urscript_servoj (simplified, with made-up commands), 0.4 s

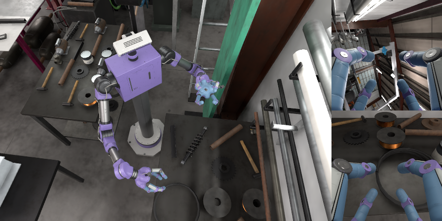R joints 28 23 92 -145 90 -112, 749 -251 1065, 59 61 -53, 27 -77 -58, 70, tips 0 -45 179, 44 0 179, 0 44 179, -44 0 179. L joints 11 44 136 40 -9 -115, 562 201 1449, 67 -50 54, 5 76 65, 77, tips 0 49 179, 48 0 179, 0 -48 179, -48 0 179. Camera 975 -352 2390, -43 27 -86, 55 84 -1
right: servoj([0.4973, 0.4068, 1.6060, -2.5223, 1.5682, -1.9551])
right: rq_move(164)
right: set_thumb([0.000, -0.045, 0.179])
right: set_index([0.044, 0.000, 0.179])
right: set_middle([0.000, 0.044, 0.179])
right: set_ring([-0.044, 0.000, 0.179])
left: servoj([0.1964, 0.7714, 2.3719, 0.6914, -0.1566, -2.0027])
left: rq_move(154)
left: set_thumb([0.000, 0.049, 0.179])
left: set_index([0.048, 0.000, 0.179])
left: set_middle([0.000, -0.048, 0.179])
left: set_ring([-0.048, 0.000, 0.179])

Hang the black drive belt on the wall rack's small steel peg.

right: servoj([0.5459, 0.2619, 1.4855, -2.6586, 1.6377, -2.1000])
right: set_index([0.045, 0.000, 0.179])
right: set_middle([0.000, 0.045, 0.179])
right: set_ring([-0.045, 0.000, 0.179])
left: servoj([0.3614, 0.6373, 2.3770, 0.9493, -0.5466, -1.8139])
left: set_index([0.049, 0.000, 0.179])
left: set_middle([0.000, -0.049, 0.179])
left: set_ring([-0.049, 0.000, 0.179])
